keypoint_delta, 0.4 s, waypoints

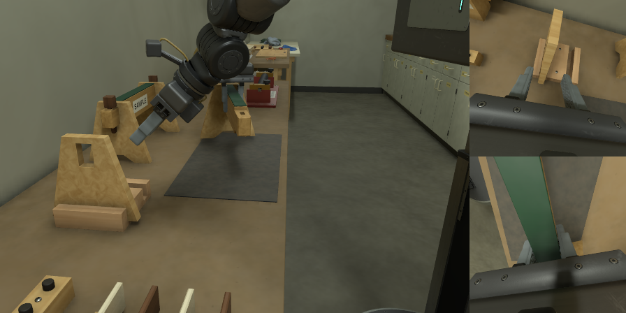R -7 255 1069, 0 100 0, -99 0 -13, 30. L -166 207 674, -70 71 9, 13 0 99, 49. Camera 395, 0 35 94, 100 0 0

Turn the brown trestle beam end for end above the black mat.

R501498503470499492530500509 L501500500500499500500500500
